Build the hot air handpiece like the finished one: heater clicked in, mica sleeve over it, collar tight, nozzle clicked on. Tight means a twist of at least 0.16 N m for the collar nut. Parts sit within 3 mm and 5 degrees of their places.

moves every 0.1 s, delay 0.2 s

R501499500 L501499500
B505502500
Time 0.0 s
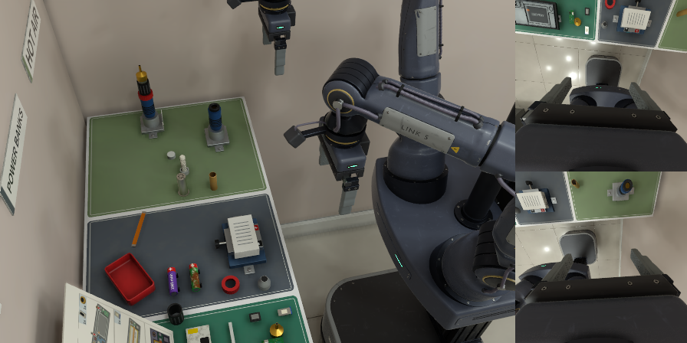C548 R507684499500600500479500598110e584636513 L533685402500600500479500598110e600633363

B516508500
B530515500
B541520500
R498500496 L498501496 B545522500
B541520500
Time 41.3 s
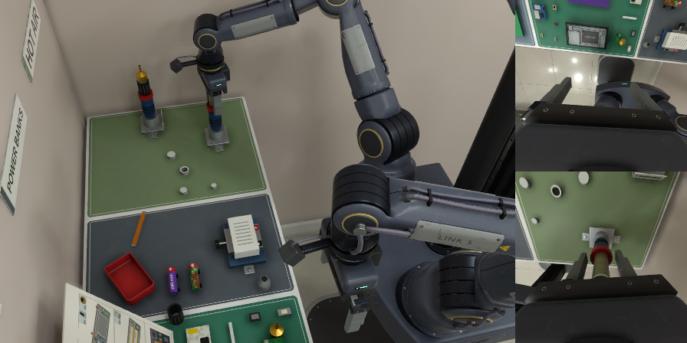C548 R469736516500600500454500589052e544655518 L529685348500600500479500598110e606634337

R502499499500441500500e502511510
R501499499500440501500
R501500500500442501500
R501499500501440500500e500512511
R501499499500440500500
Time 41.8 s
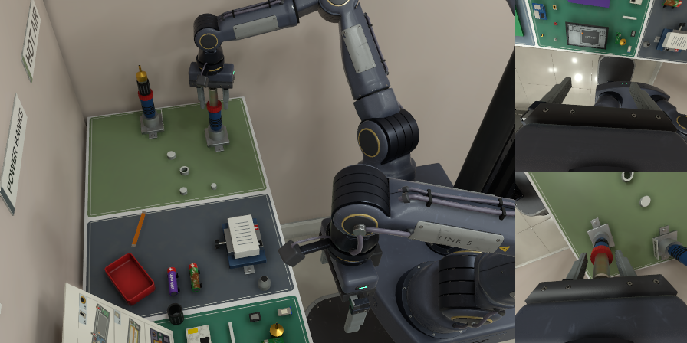C548 R469736516500600500400500498052e545661524 L529685348500600500479500598110e606635337

R501499500500442500500
R501499500500441500500e500514510
R501499499500441500500
R502500500500456500500
R502499499500481500500
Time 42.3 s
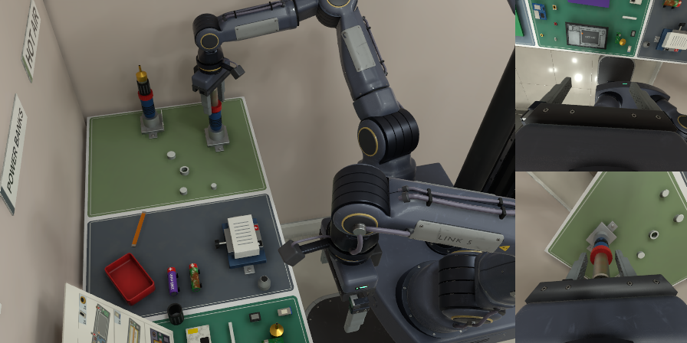C548 R469736516500600500470500405052e545669530 L529685348500600500479500598110e606634337

hold
hold
R501499500500500500480
hold
hold
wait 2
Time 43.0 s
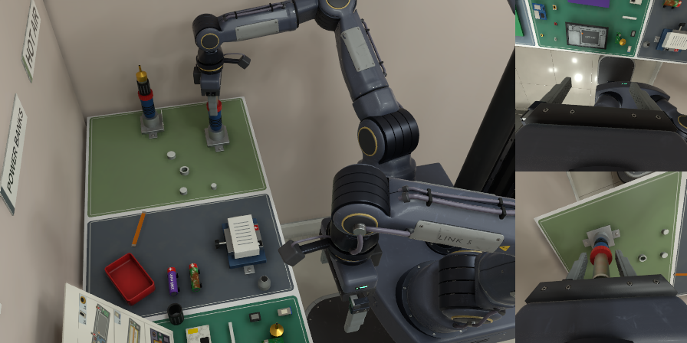C548 R469736516501600500498500400052e545670531 L529685348500600500479500598110e606634337

hold
hold
R501499500500516501500
R501500500500540501504e501492495
R501500500500554500500
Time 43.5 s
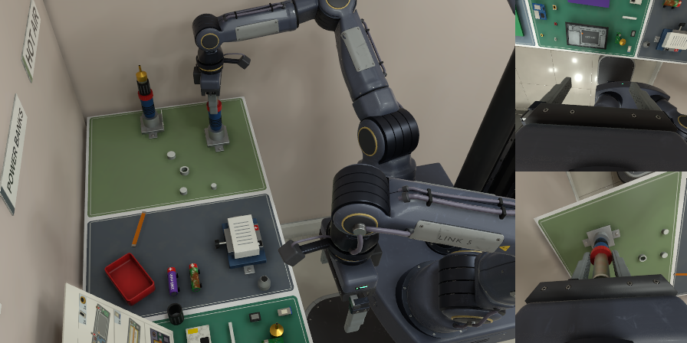C548 R469736516501600500498500400039e545670531 L529685348500600500479500598110e606634337

R501500500500559500500e500489492
R501500500500559500500
R501500500500559500500
R501500500500559500500e499489490
R502500500500559500500
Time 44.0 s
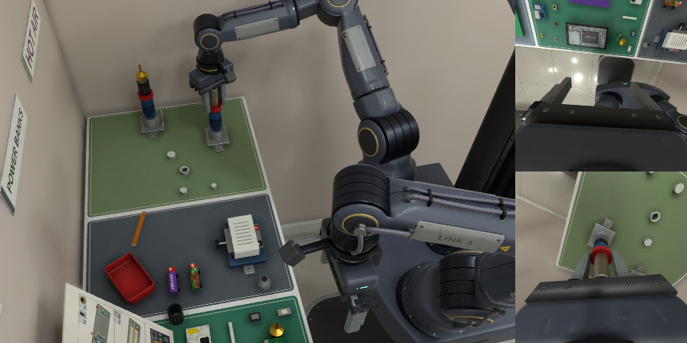C548 R469736516500600500412500453039e545662526 L529685348500600500479500598110e606634337

R502500500500559500500
R502500500500559500500e499491491
R502500500500560500500
R502500500500559500500
R502500500500559500500e498492492
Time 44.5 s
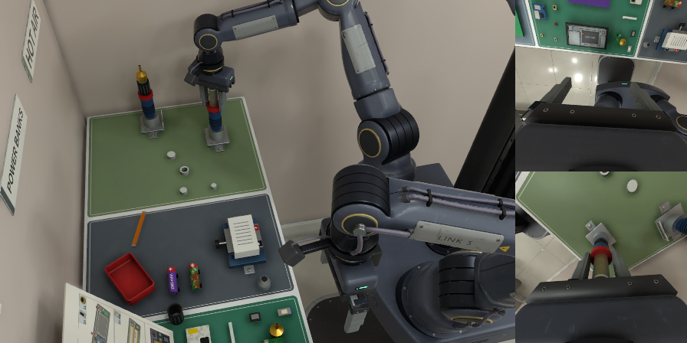C548 R469736516500600500413500550039e545658521 L529685348500600500479500598110e606634337

R502500500500559500500
R502500500500559500500
R502500500500559500500
R502500500500560499500e498496492
R502500499500560500500
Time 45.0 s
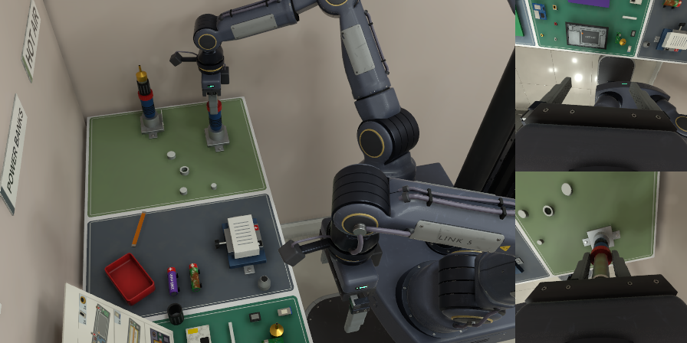C548 R469736516499600500507500600039e544653516 L529685348500600500479500598110e606634337

R502500499500560500500
R502500499500559500500
R502500499499560500500e498496495
R502500499499559500500
R502500499500560500500
